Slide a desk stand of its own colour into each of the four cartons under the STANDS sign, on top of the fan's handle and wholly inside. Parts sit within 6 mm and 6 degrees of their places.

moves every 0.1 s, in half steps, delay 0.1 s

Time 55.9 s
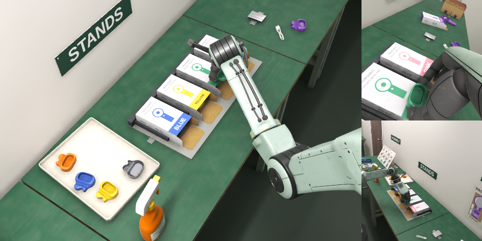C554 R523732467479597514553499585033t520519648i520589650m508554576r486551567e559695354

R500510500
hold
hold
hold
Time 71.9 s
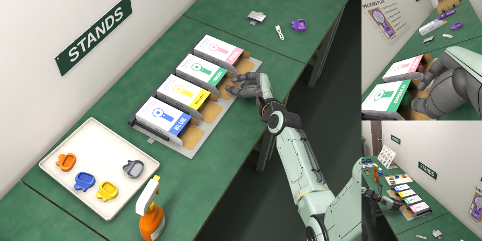C554 R535740458424544548553501585010t519535649i521577650m508552589r486549580e576704320

R504482498t500489500i499511500
Rt500489500i499512500
R500498500t500489500i499511500
Rt500489500i500511500
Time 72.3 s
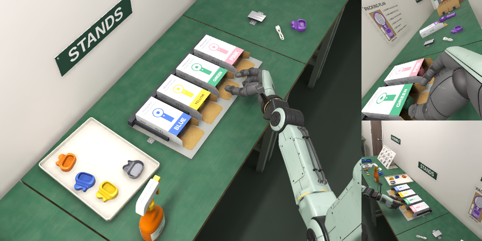C554 R536737458424544548553500585030t519522649i520591650m508552589r486549580e576704319

hold
hold
hold
B499500500
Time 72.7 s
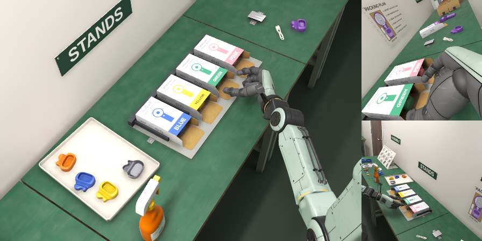C554 R535736458424544548553500585043t519513649i520599650m508552589r486549580e576704319

B491500500
B478500500
B465500500
B460500500
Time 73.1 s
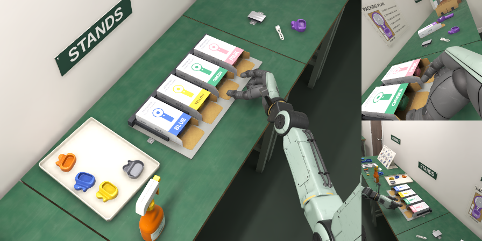C554 R540737455424544548553500585043t519513649i520599650m508552589r486549580e580704317

B462500500
B473500500
B487500500
hold
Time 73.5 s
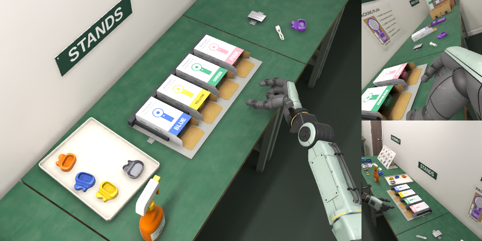C554 R553736445424544548553500585043t519513649i520599650m508552589r486549580e592704307

hold
hold
hold
R486496493498494496500
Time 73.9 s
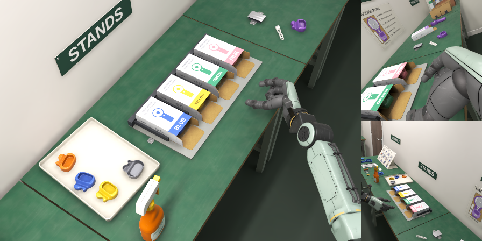C554 R552737446424544548553500585043t519513649i520599650m508552589r486549580e593704307

R469496487496486492500
R451494480495476488500
R439492473493470486500
R433490471493466484500
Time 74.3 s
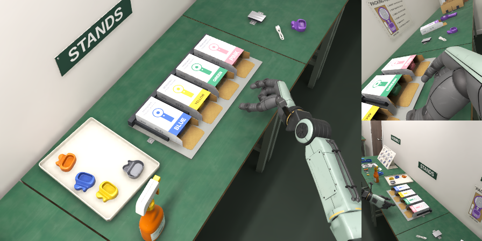C554 R544736442422551536542500591043t519513649i520599650m508552589r486549580e592704308

R433490469493466482500
R431490469495466482500
R429492469497466482500
R429490471497466482500
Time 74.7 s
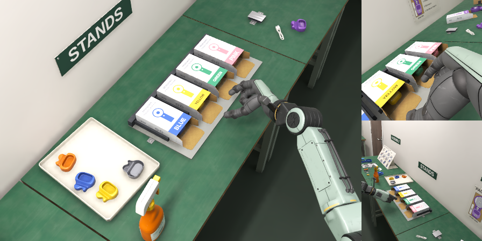C554 R529735434423563514518500598043t519513649i520599650m508552589r486549580e591704311

R429490471499466482500
R429490469499466482500
R429490469501468482500
R429490469503468482500
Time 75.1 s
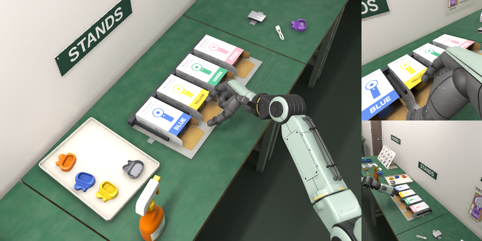C554 R514733426432573496493499600043t519513649i520599650m508552589r486549580e588703317

R429492469503466482500
R427492469503466482500
R429492467505468482500
R429492467507468482500
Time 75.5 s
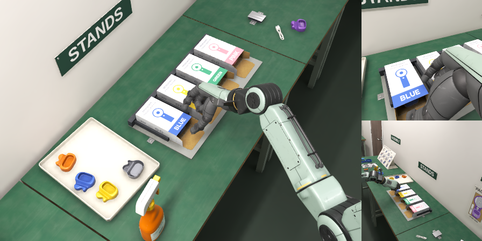C554 R499732418446582483469499595043t519513649i520599650m508552589r486549580e583702325

R427490467507468482500
R427490467509468484500
R427492465511468486500
R428494463511466484500
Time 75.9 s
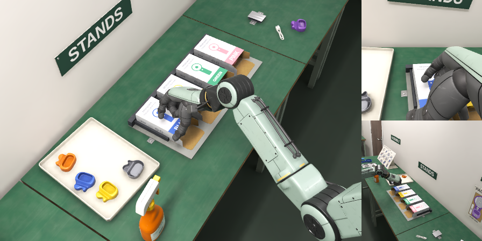C554 R484730411462590477446499584043t519513649i520599650m508552589r486549580e575699331

R428492463511468486500
R427492465513468487500
R429492465515468487500
R430492463515468489500
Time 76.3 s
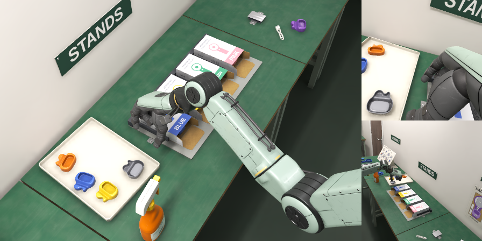C554 R468729403479595479427499568043t519513649i520599650m508552589r486549580e564695335

R430492461514468491500
R430492461514468491500
R430492461516468493500
R430494461516468493500
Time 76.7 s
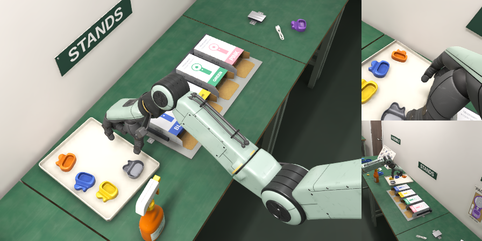C554 R453728394491599486412499548043t519513649i520599650m508552589r486549580e553690338

R430496461518468493500
R430496461518468495500
R432500459518468497500
R434506461518470499500
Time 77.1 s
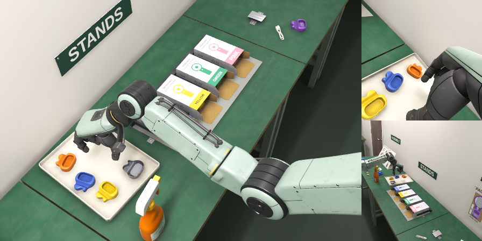C554 R438727386498600498403499524043t519513649i520599650m508552589r486549580e542684338

R439516465516472499500
R459524476510480500500
R481530487506490502500
R494522496
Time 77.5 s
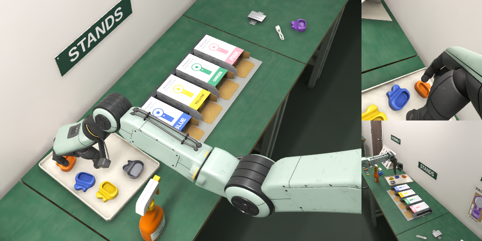C554 R427731380499600508400499506043t519513649i520599650m508552589r486549580e534678337

hold
hold
hold
R500516496
R500532492498500498500
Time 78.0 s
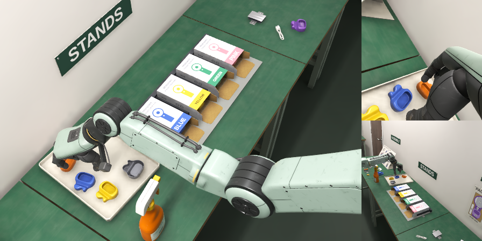C554 R427733380498600509400498506043t519513649i520599650m508552589r486549580e534678336

R500542490
R498544494
R500538496
R500524498
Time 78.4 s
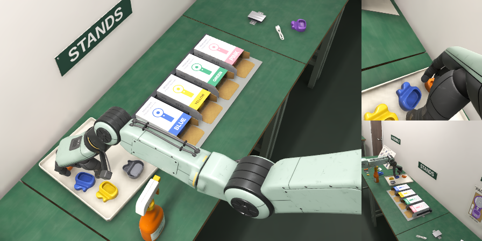C554 R426742378499600508400499506043t519513649i520599650m508552589r486549580e533678336

R500514500
R500510500
R500506500
hold
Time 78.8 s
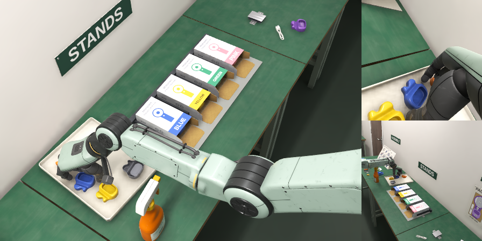C554 R426746378499600508400499506043t519513649i520599650m508552589r486549580e533678336

hold
Rt501506500i500496500
Rt501507500i500495500
Ri500495500
Rt500505500i500495500
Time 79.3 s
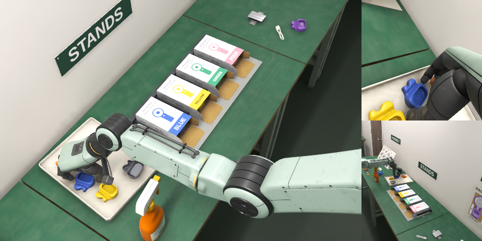C554 R427746378499600508400499506038t519517649i520596650m508552589r486549580e533678336

Rt500504500i500495500
Rt500504500i500495500
Rt500504500i500495500
Rt500503500i500498500
Rt501509499i501493499m500500497r500500497
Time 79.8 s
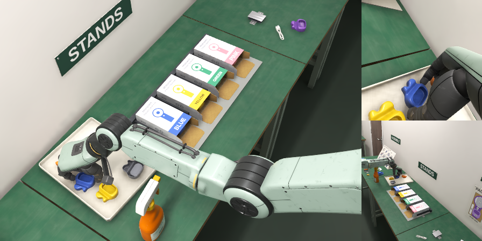C554 R427746378499600508400499506034t519518649i520590650m508552589r486549580e533678336

Rt501515498i501487498m500500496r500500496
Rt501516497i501486497
Rt501517497i502484497m500500496r500500497
Rt501517497m500500496r500500497
Rm500500496r500500497
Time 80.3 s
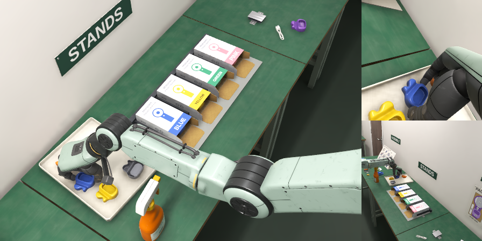C554 R427746378499600508400499506032t519520649i519589650m508552585r486549576e533678336

Rm500500496r500501497
R500494502m500500496r500501497
R500482502
R508472510500494500500m500500497r500501497
